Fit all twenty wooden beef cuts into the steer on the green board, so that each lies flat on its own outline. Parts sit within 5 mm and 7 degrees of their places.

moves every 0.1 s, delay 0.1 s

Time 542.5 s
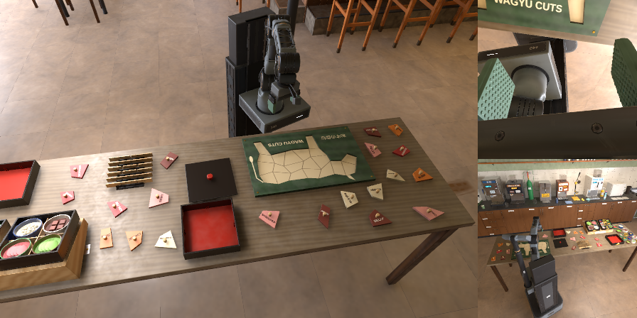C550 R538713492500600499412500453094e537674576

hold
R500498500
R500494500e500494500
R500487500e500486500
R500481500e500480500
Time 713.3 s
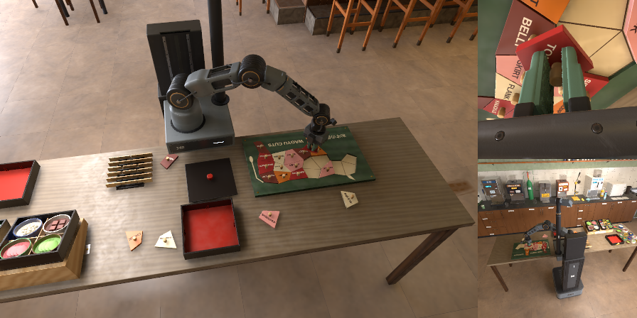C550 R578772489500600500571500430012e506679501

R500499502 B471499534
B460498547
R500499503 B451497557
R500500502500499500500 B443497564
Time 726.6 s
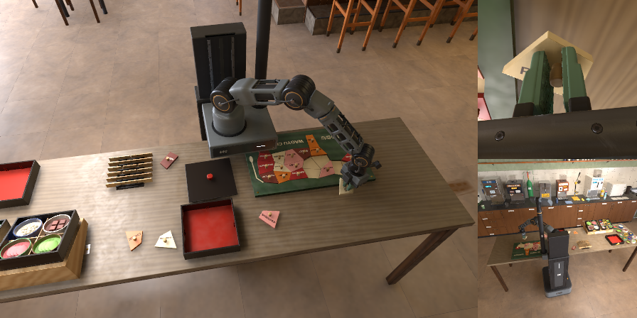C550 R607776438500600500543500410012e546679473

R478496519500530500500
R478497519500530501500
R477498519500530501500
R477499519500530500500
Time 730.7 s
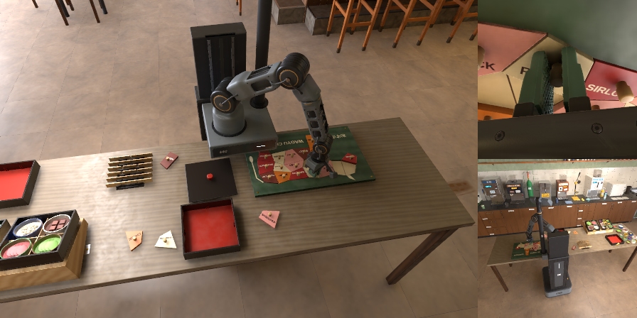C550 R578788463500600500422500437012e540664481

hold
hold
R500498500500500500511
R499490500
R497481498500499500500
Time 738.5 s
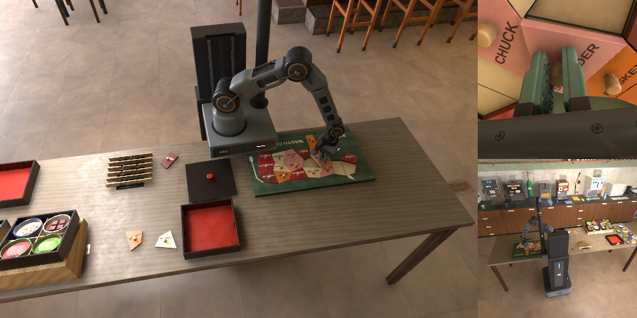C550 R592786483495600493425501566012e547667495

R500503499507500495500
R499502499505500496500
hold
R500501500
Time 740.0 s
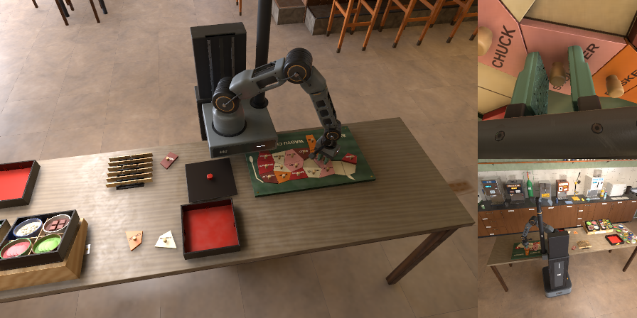C550 R592788483501600500425501566022e546667493

R499471492
R496467482
R491471466
R487479450
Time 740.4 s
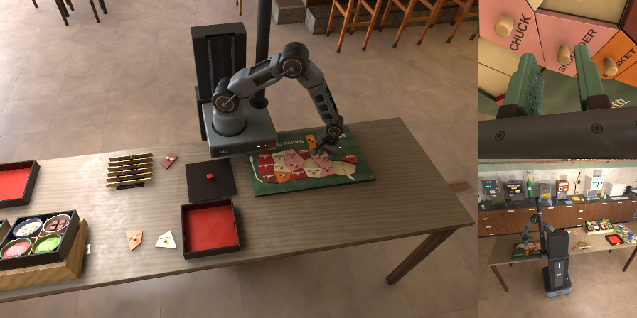C550 R592777479501600500425501566032e541660492

R482489439
R478495436
R473499436500499500500
R470500437
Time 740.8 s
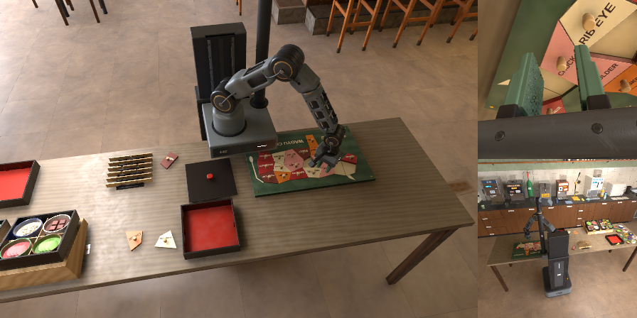C550 R584771455501600500425501567032e534657481

R467501439
R463501441500499501500
R459501444
R456500446499499500500
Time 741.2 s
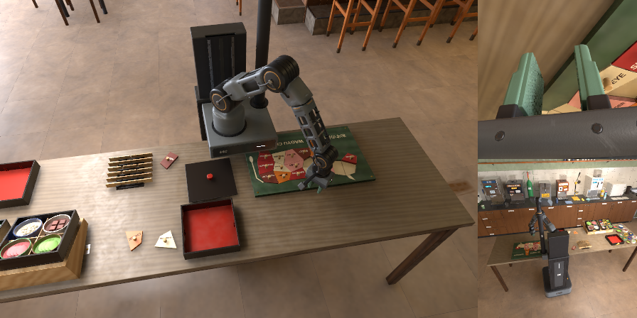C550 R570771429501600501424500566032e527659468

R452500449499499500500
R450500452
R447501456500499500500
R444501459
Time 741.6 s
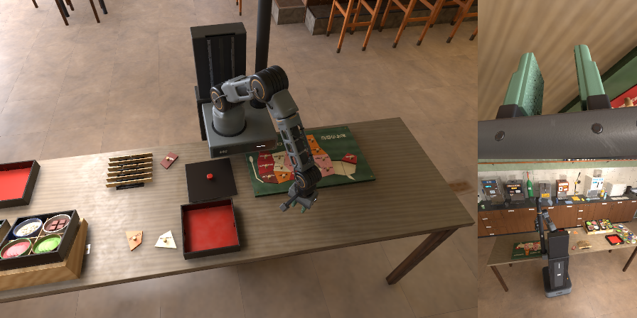C550 R550771408501600501424500565032e516661457

R440500464500499501500
R438500469499498501500
R436500474
R435500478500499500500
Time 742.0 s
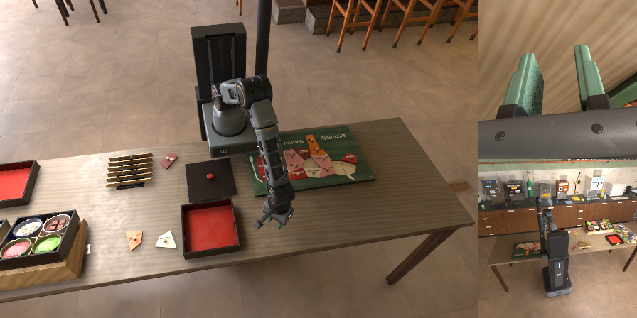C550 R525771392501600501422500563032e504662449

R433500484500499500500
R432501489500498501500
R431500496499498501500
R431500502499498501500
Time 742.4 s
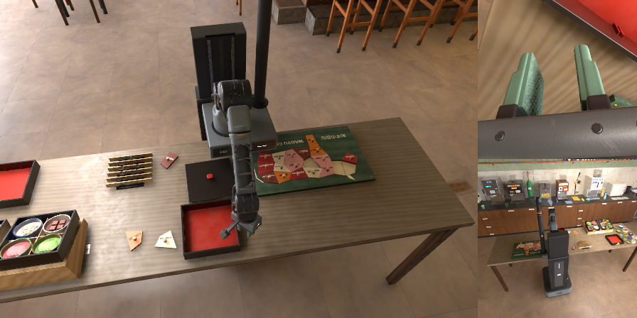C550 R496771385501600501421500561032e489662445

R432500509500498500500
R433500514
R434500521500499501500
R436500527500498501500
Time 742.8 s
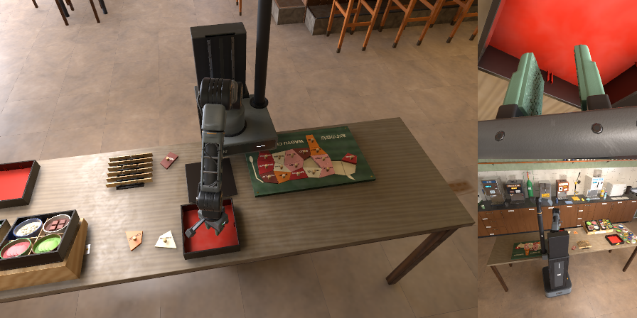C550 R467771388501600500420501559032e475661447

R440500533
R443500538
R447500543500499501500
R451500548
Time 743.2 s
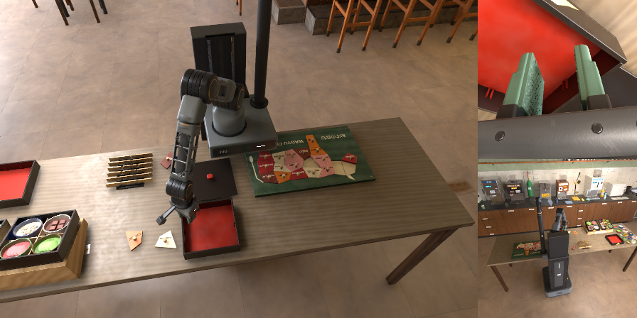C550 R441771402501600500418501558032e461657454

R456500553500499500500
R461500557500499500500
R467499560
R472499563501499501500
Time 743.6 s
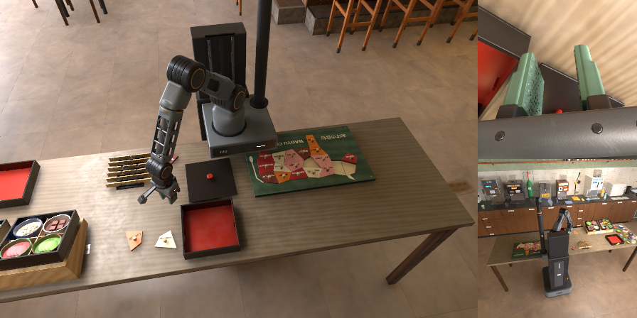C550 R421771424501600500418501557032e451653464

R478500566
R483500567500499500500
R489500568500499500500
R495500569
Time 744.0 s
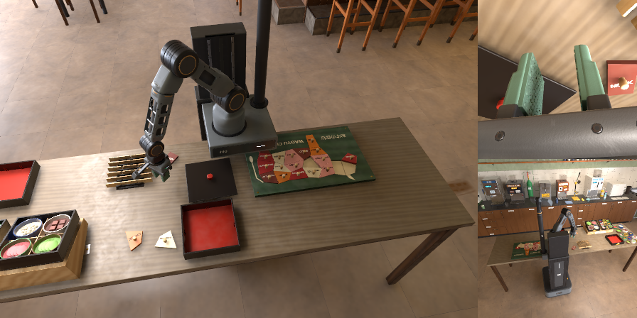C550 R411771452500600500417501555032e445648478

R501502568
R505506565
R507514554
R508522540
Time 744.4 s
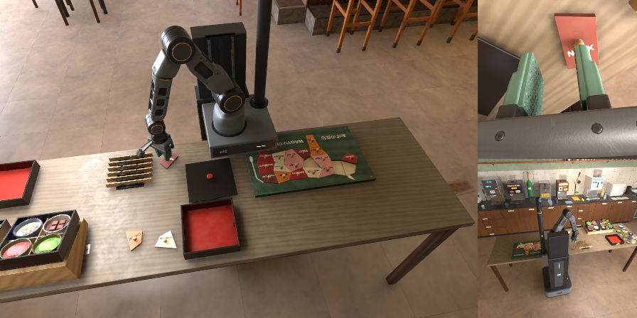C550 R411772480500600499416501555032e443645492

R506525524501499500500
R503522511
R501514503
R501506500
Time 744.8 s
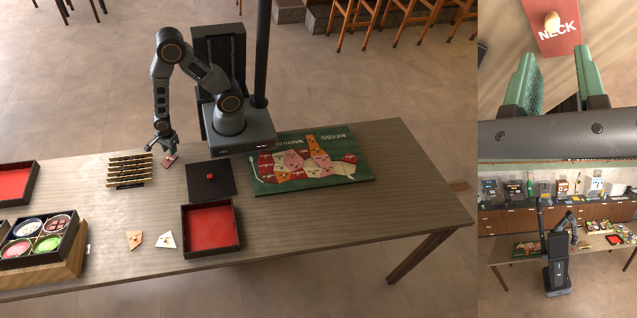C550 R413781492500600500416500554032e435650497

hold
R500500500
hold
R496505495
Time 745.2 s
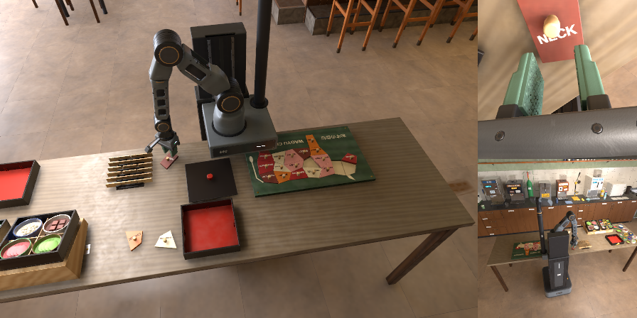C550 R413783492500600500416500554032e433651496

R491511486500500500490
R489515483
R492516487
R496513494
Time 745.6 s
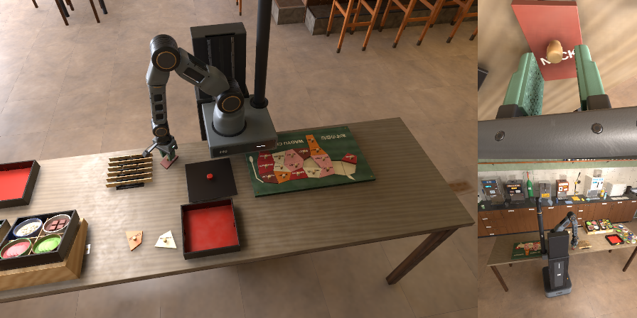C550 R410787488500600500416500554032e430655493

R498509498500500500473
hold
R500502500
hold
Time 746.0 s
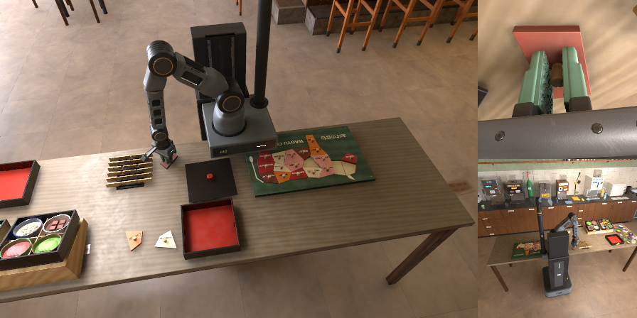C550 R409791486500600500416500554013e427658491

hold
R501495500
R501484499
R500469495
R500457488
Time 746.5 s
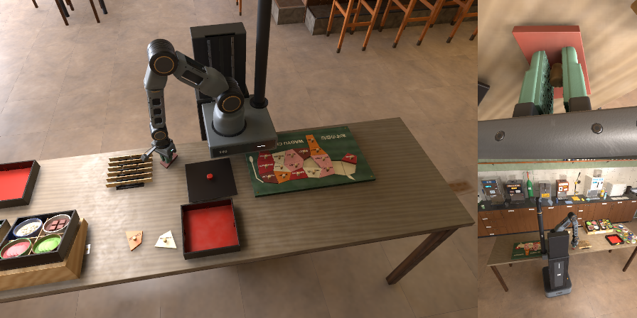C550 R409788486500600500416500554012e429656491

R502457475
R505465461500499500500
R509477449500498500500
R515488440499498500500
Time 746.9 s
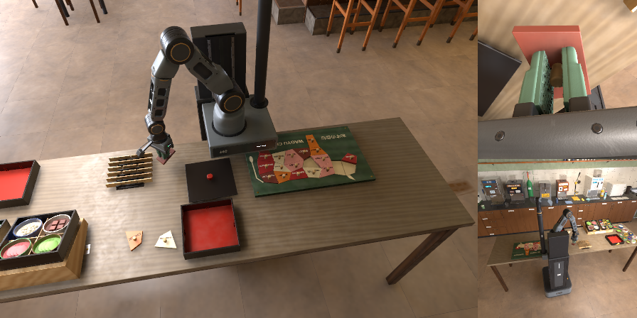C550 R410771476500600501416500554012e444645490

R521495437499498500500
R527499438499498500500
R533501441500497500500
R538501443500497499500
